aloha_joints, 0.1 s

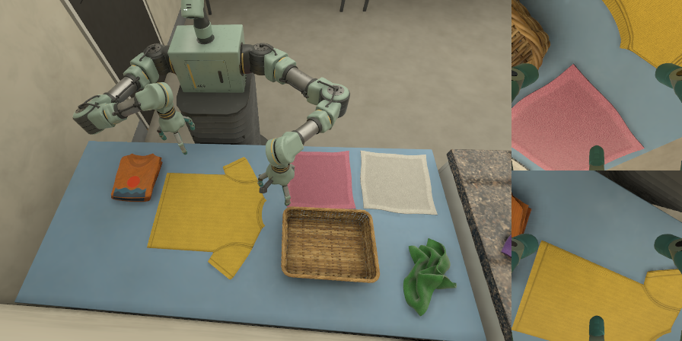R joints 92 29 -70 130 -124 132 149, 343 -100 966, 0 0 -100, 5 100 0, 121, tips 0 -69 147, 59 34 147, -59 34 147. L joints 98 50 -91 93 -123 116 -91, 522 307 930, 0 0 -100, -10 -99 0, 121, tips 0 69 147, 59 -34 147, -59 -34 147. Torso joints 282. Base. Camera 968 315 1835, -49 -10 -87, -8 99 -7
[1.716, 0.867, -1.595, 1.625, -2.146, 2.026, -1.588, 0.85, 0.000, 0.069, 0.147, 0.059, -0.034, 0.147, -0.059, -0.034, 0.147, 1.605, 0.498, -1.230, 2.275, -2.158, 2.303, 2.596, 0.85, 0.000, -0.069, 0.147, 0.059, 0.034, 0.147, -0.059, 0.034, 0.147, 0.282, 0.000, 0.000, 0.000]

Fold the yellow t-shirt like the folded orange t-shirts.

[1.708, 0.872, -1.574, 1.702, -2.148, 2.037, -1.486, 0.73, 0.000, 0.064, 0.147, 0.049, -0.028, 0.147, -0.049, -0.028, 0.147, 1.605, 0.522, -1.265, 2.265, -2.159, 2.264, 2.476, 0.74, 0.000, -0.064, 0.147, 0.050, 0.029, 0.147, -0.050, 0.029, 0.147, 0.282, 0.000, 0.000, 0.000]
